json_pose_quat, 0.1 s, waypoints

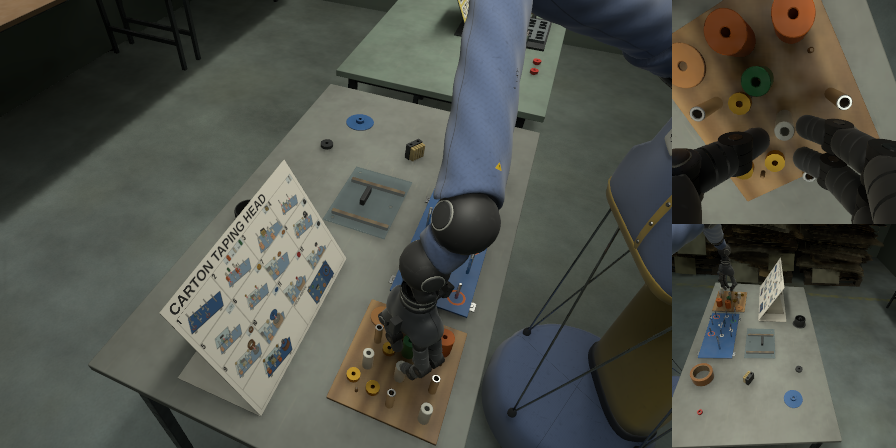R 662 318 101, 0 0 -100, -63 78 0, 21, tips 0 -24 176, 15 19 177, -15 19 177. Base. Camera 760 756 903, 5 -69 -73, -100 -8 0
{"arm": {"position": [0.662, 0.318, 0.101], "rotation": [0.000, 0.333, -0.943, -0.001], "gripper": 0.021, "thumb": [0.000, -0.024, 0.176], "index": [0.015, 0.019, 0.177], "middle": [-0.015, 0.019, 0.177]}, "base": [0.000, 0.000, 0.000]}

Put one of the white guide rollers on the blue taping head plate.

{"arm": {"position": [0.662, 0.319, 0.102], "gripper": 0.023, "thumb": [0.000, -0.024, 0.177], "index": [0.015, 0.022, 0.177], "middle": [-0.015, 0.022, 0.177]}}
